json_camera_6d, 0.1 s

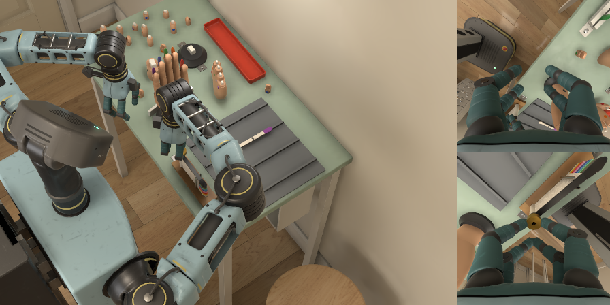R -137 -9 1609, -8 52 85, -13 84 -53, 16, tips 18 -16 130, 19 17 131, -19 4 130, -19 -6 130. L -271 -119 1648, 1 54 84, 32 -80 51, 35, tips 19 25 131, 19 -26 131, -19 -26 131, -19 26 131. Base. Camera 2227, -1 -53 -85
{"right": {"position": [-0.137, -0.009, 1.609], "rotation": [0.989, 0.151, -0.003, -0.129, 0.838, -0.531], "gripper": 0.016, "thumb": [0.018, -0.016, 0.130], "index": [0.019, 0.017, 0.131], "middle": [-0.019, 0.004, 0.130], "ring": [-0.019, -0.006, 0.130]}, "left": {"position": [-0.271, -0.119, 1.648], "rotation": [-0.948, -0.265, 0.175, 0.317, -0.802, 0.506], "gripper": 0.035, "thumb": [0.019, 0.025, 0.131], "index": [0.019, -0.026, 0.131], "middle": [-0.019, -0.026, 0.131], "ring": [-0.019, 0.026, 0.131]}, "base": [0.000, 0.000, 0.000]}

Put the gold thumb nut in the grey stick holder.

{"right": {"position": [-0.137, -0.013, 1.602], "rotation": [0.990, 0.141, 0.003, -0.117, 0.839, -0.532], "gripper": 0.002, "thumb": [0.018, 0.004, 0.121], "index": [0.019, -0.017, 0.111], "middle": [-0.019, -0.027, 0.108], "ring": [-0.019, 0.024, 0.109]}, "left": {"position": [-0.272, -0.119, 1.648], "rotation": [-0.948, -0.265, 0.175, 0.317, -0.802, 0.506], "gripper": 0.035, "thumb": [0.019, 0.026, 0.131], "index": [0.019, -0.026, 0.131], "middle": [-0.019, -0.026, 0.131], "ring": [-0.019, 0.026, 0.131]}, "base": [0.000, 0.000, 0.000]}
